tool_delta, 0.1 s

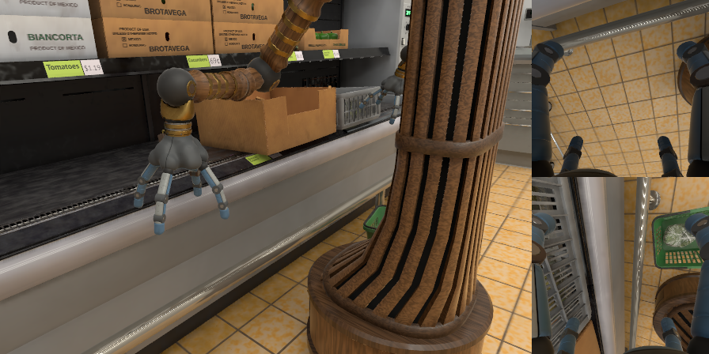R 568 300 1768, -26 94 23, 0 24 -97, 195, tips 0 -118 174, 118 0 174, 0 118 174, -118 0 174. L -217 350 801, -8 100 0, 20 1 98, 195, tips 0 110 179, 110 0 179, 0 -110 179, -110 0 179. Camera 1052, -1 33 94, 100 3 0

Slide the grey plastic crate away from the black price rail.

R502501506501501500500t500500500m500500501r500500499 L500500500
